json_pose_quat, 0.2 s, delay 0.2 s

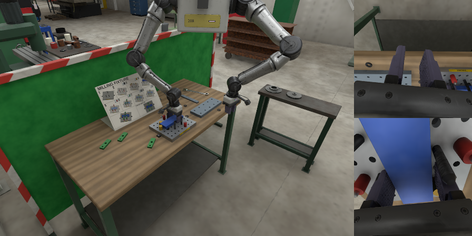R 301 -136 935, -1 0 -100, -54 -84 0, 64. L 321 209 1039, 0 0 -100, 73 -68 0, 27. Base. Camera 1450 66 1739, -81 -13 -57, -16 99 -1
{"right": {"position": [0.301, -0.136, 0.935], "rotation": [0.001, -0.959, 0.283, 0.005], "gripper": 0.064}, "left": {"position": [0.321, 0.209, 1.039], "rotation": [0.001, -0.917, -0.398, 0.000], "gripper": 0.027}, "base": [0.000, 0.000, 0.000]}

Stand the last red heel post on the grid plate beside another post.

{"right": {"position": [0.301, -0.136, 0.938], "gripper": 0.071}}
